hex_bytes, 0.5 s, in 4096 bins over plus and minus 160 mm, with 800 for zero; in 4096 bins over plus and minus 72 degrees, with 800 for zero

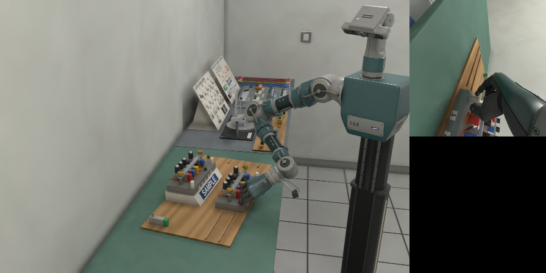R 145 898 1525, -59 68 44, -62 -2 -79, 11, tips 15 29 124, 16 66 125, 6 43 69, -10 40 61, -22 40 56. Base. Camera 959, 0 38 93, 100 1 0

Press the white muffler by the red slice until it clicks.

7487FF7848129697F7E168008008007F48028018017F482D8067FC81D805806812800800800
